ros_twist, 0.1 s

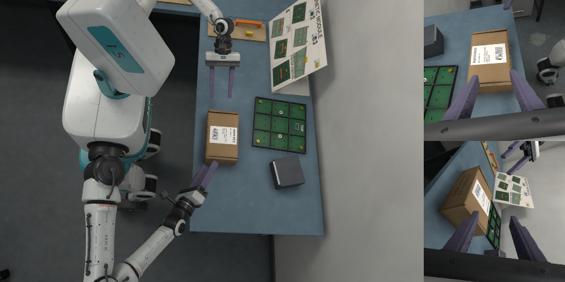R 370 -142 158, 46 86 -23, 46 0 89, 60. L 406 155 179, 7 -71 -71, -100 -6 -4, 60. Base. Camera 256 -434 1259, 10 34 -94, 99 3 12

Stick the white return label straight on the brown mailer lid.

right_twist: {linear: {x: 0.000, y: 0.000, z: 0.000}, angular: {x: 0.00, y: 0.00, z: 0.00}}
right_gripper: {position: 0.060}
left_twist: {linear: {x: 0.001, y: 0.081, z: 0.034}, angular: {x: 0.00, y: 0.00, z: 0.00}}
left_gripper: {position: 0.060}
cmd_vel: {linear: {x: 0.000, y: 0.000}, angular: {z: 0.00}}
